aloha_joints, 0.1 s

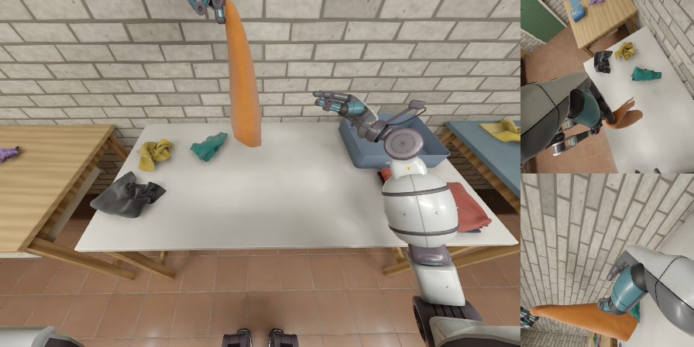R joints 27 29 2 118 -98 43 -111, 678 -179 1186, 17 97 20, 97 -13 -20, 29, tips 21 24 153, 22 92 155, 8 55 93. L joints 139 32 -99 89 -63 107 -24, 678 80 1380, 3 -49 -87, 17 -86 49, 0, tips 11 -66 146, 29 -44 145, 9 -59 78. Torso joints 518. Base. Head 0 52. Camera 163 0 1484, 62 0 -79, 0 -100 0
[2.433, 0.550, -1.731, 1.546, -1.101, 1.870, -0.416, 0.00, 0.011, -0.066, 0.146, 0.029, -0.044, 0.145, 0.009, -0.059, 0.078, 0.475, 0.498, 0.038, 2.052, -1.714, 0.751, -1.942, 0.24, 0.021, 0.024, 0.153, 0.022, 0.092, 0.155, 0.008, 0.055, 0.093, 0.518, 0.000, 0.000, 0.000, -0.001, 0.907]

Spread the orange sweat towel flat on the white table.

[2.444, 0.553, -1.743, 1.553, -1.106, 1.857, -0.438, 0.00, 0.024, -0.076, 0.143, 0.029, -0.043, 0.145, 0.009, -0.056, 0.078, 0.466, 0.478, 0.044, 2.045, -1.685, 0.721, -2.032, 0.24, 0.021, 0.024, 0.153, 0.022, 0.092, 0.155, 0.008, 0.054, 0.093, 0.518, 0.000, 0.000, 0.000, 0.000, 0.907]
